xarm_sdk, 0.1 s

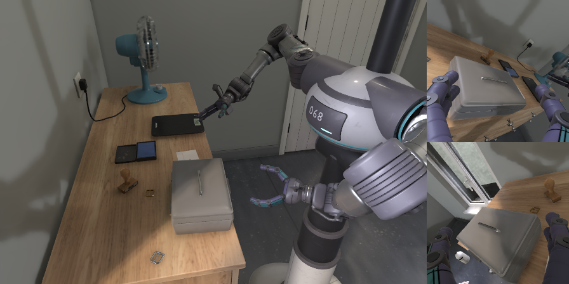R 249 -324 202, 86 46 -23, 35 -84 -41, 83, tips 0 -49 96, 8 48 97, -8 48 97. L 275 8 195, 63 -76 -12, -61 -59 53, 71, tips 0 41 97, 8 -41 97, -8 -41 97. Camera 586 413 642, -36 -75 -55, -90 43 0
right.set_servo_cartesian([249.3, -323.5, 202.1, -118.7, -62.0, -35.8])
right.set_gripper_position(850)
right.move_thumb(0.0, -49.0, 96.2)
right.move_index(7.6, 48.1, 97.0)
right.move_middle(-7.6, 48.1, 97.0)
left.set_servo_cartesian([275.1, 7.8, 195.2, 102.3, -57.1, 29.3])
left.set_gripper_position(724)
left.move_thumb(0.0, 41.5, 96.5)
left.move_index(7.6, -40.7, 97.3)
left.move_middle(-7.6, -40.7, 97.3)

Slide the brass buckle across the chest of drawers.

right.set_servo_cartesian([287.7, -317.0, 191.4, -118.7, -53.9, -40.3])
right.move_thumb(0.0, -48.8, 96.1)
right.move_index(7.6, 48.0, 96.9)
right.move_middle(-7.6, 48.0, 96.9)
left.set_servo_cartesian([265.8, -0.4, 177.8, 102.3, -50.0, 31.8])
left.set_gripper_position(660)
left.move_thumb(0.0, 37.5, 95.5)
left.move_index(7.6, -37.7, 96.3)
left.move_middle(-7.6, -37.7, 96.3)
